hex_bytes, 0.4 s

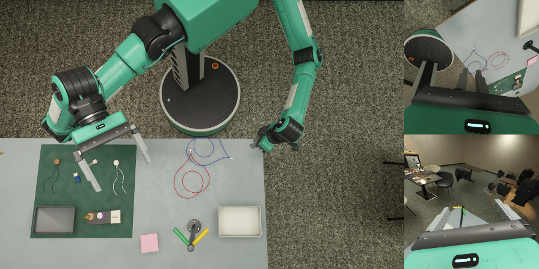R -166 607 43, 46 25 -85, -78 -34 -52, 110. L 225 1114 195, -40 91 -7, -54 -30 -78, 19. Camera 1325, 1 98 20, 100 -1 0

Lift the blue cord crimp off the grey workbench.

8008008008008008000008A7918C489CC753537D2E
